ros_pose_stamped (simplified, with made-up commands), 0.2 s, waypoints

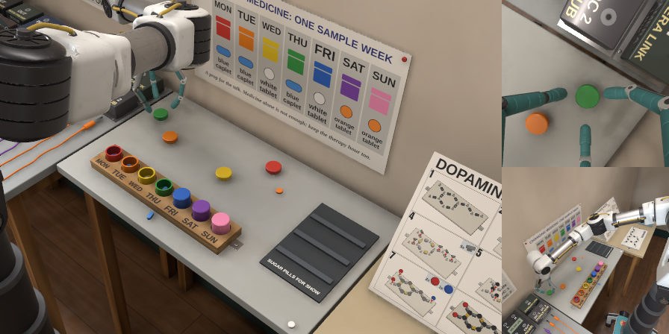R 623 96 850, -1 -1 -100, 99 -17 -1, 55, tips 0 -34 199, 29 17 200, -30 17 200. Base. Camera -352 -719 1805, 64 36 -68, 51 -86 2
pose: {position: {x: 0.6230, y: 0.0955, z: 0.8502}, orientation: {x: -0.763, y: -0.646, z: 0.006, w: 0.001}}
gripper: {position: 0.0554}
thumb: {thumb_x: 0.0000, thumb_y: -0.0340, thumb_z: 0.1993}
index: {index_x: 0.0294, index_y: 0.0168, index_z: 0.1995}
middle: {middle_x: -0.0298, middle_y: 0.0172, middle_z: 0.1998}
base: {forward: 0.0000, left: 0.0000, turn_left: 0.000}

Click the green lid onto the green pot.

pose: {position: {x: 0.6254, y: 0.0968, z: 0.8329}, orientation: {x: -0.763, y: -0.646, z: 0.000, w: -0.002}}
thumb: {thumb_x: 0.0000, thumb_y: -0.0333, thumb_z: 0.1995}
index: {index_x: 0.0292, index_y: 0.0170, index_z: 0.1996}
middle: {middle_x: -0.0297, middle_y: 0.0171, middle_z: 0.1998}
base: {forward: 0.0000, left: -0.0008, turn_left: 0.000}
